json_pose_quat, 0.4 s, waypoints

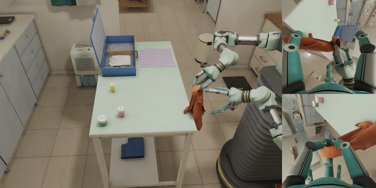R 606 -12 1050, 77 30 -57, -64 29 -71, 0, tips 0 -7 146, 6 0 147, -7 6 148. L 538 90 1058, 76 -48 -43, 58 22 79, 142, tips 0 82 147, 71 -40 147, -71 -41 146. Base. Camera 944 952 1855, -2 -75 -66, -100 4 -1
{"right": {"position": [0.606, -0.012, 1.050], "rotation": [0.439, -0.576, 0.673, -0.153], "gripper": 0.000, "thumb": [0.000, -0.007, 0.146], "index": [0.006, 0.000, 0.147], "middle": [-0.007, 0.006, 0.148]}, "left": {"position": [0.538, 0.090, 1.058], "rotation": [0.519, 0.611, 0.584, 0.130], "gripper": 0.142, "thumb": [0.000, 0.082, 0.147], "index": [0.071, -0.040, 0.147], "middle": [-0.071, -0.041, 0.146]}, "base": [0.000, 0.000, 0.000]}

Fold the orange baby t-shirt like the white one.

{"right": {"position": [0.608, -0.012, 1.052], "rotation": [0.340, -0.606, 0.709, -0.120], "gripper": 0.047, "thumb": [0.000, 0.023, 0.123], "index": [-0.031, -0.018, 0.109], "middle": [0.031, -0.018, 0.109]}, "left": {"position": [0.508, 0.081, 0.998], "rotation": [0.598, 0.560, 0.552, 0.156], "middle": [-0.071, -0.042, 0.146]}}
